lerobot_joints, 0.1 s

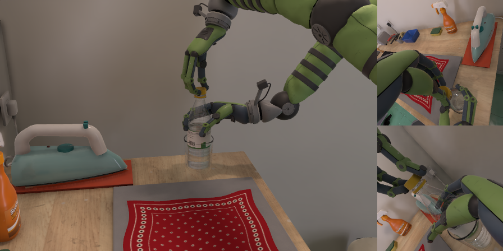R joints -16 55 -1 99 -24 -43 75, 744 135 133, 23 94 -25, 97 -24 0, 51, tips 15 7 148, 23 72 143, 6 73 144. L joints -17 59 17 44 119 -104 -64, 753 101 234, 0 -8 -100, -3 -100 8, 28, tips 15 -21 147, 23 -64 143, 6 -64 143. Torso joints 492. Camera 187 957 543, 53 -76 -38, -81 -58 1
{"right_j1.pos": -16.3, "right_j2.pos": 55.3, "right_j3.pos": -0.8, "right_j4.pos": 99.3, "right_j5.pos": -23.9, "right_j6.pos": -43.1, "right_j7.pos": 75.3, "right_grip.pos": 43, "right_thumb_x.pos": 14.9, "right_thumb_y.pos": 6.6, "right_thumb_z.pos": 147.6, "right_index_x.pos": 23.2, "right_index_y.pos": 72.4, "right_index_z.pos": 143.4, "right_middle_x.pos": 6.1, "right_middle_y.pos": 73.3, "right_middle_z.pos": 144.0, "left_j1.pos": -17.1, "left_j2.pos": 59.1, "left_j3.pos": 16.7, "left_j4.pos": 44.0, "left_j5.pos": 118.8, "left_j6.pos": -103.7, "left_j7.pos": -63.9, "left_grip.pos": 23, "left_thumb_x.pos": 14.6, "left_thumb_y.pos": -21.5, "left_thumb_z.pos": 146.8, "left_index_x.pos": 22.7, "left_index_y.pos": -63.9, "left_index_z.pos": 143.3, "left_middle_x.pos": 5.8, "left_middle_y.pos": -64.4, "left_middle_z.pos": 143.4, "t1.pos": 492.0}

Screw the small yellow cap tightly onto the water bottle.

{"right_j1.pos": -14.5, "right_j2.pos": 55.3, "right_j3.pos": 0.4, "right_j4.pos": 98.5, "right_j5.pos": -28.9, "right_j6.pos": -42.0, "right_j7.pos": 77.5, "right_grip.pos": 33, "right_thumb_x.pos": 15.9, "right_thumb_y.pos": 14.6, "right_thumb_z.pos": 147.6, "right_index_x.pos": 22.0, "right_index_y.pos": 61.0, "right_index_z.pos": 141.9, "right_middle_x.pos": 6.1, "right_middle_y.pos": 66.3, "right_middle_z.pos": 142.0, "left_j1.pos": -15.9, "left_j2.pos": 56.0, "left_j3.pos": 17.8, "left_j4.pos": 50.4, "left_j5.pos": 117.2, "left_j6.pos": -98.5, "left_j7.pos": -67.9, "left_grip.pos": 11, "left_thumb_x.pos": 16.3, "left_thumb_y.pos": -37.9, "left_thumb_z.pos": 146.8, "left_index_x.pos": 21.8, "left_index_y.pos": -55.9, "left_index_z.pos": 140.5, "left_middle_x.pos": 5.8, "left_middle_y.pos": -57.3, "left_middle_z.pos": 141.4, "t1.pos": 491.8}
